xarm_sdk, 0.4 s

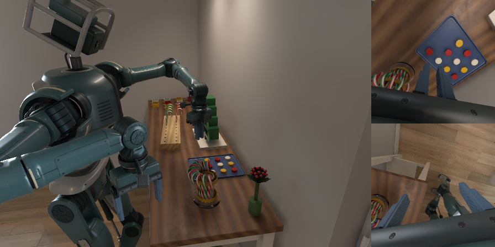R 302 -344 240, 0 0 -100, -77 -64 0, 96. L 451 138 197, 0 0 -100, 71 71 0, 14. Base. Camera 458 -819 679, -6 91 -40, 100 6 -3
right.set_servo_cartesian([301.7, -344.3, 240.3, -179.7, -0.1, -50.1])
right.set_gripper_position(742)
left.set_servo_cartesian([451.0, 138.4, 197.2, 179.9, 0.3, 135.1])
left.set_gripper_position(110)
base.move(0.0, 0.0, 0.0)

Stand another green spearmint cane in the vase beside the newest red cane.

right.set_servo_cartesian([301.5, -344.5, 239.9, -179.7, -0.2, -50.1])
left.set_servo_cartesian([412.4, 239.1, 194.5, 179.6, -0.3, 185.2])
left.set_gripper_position(141)
base.move(0.0, -0.1, 0.0)
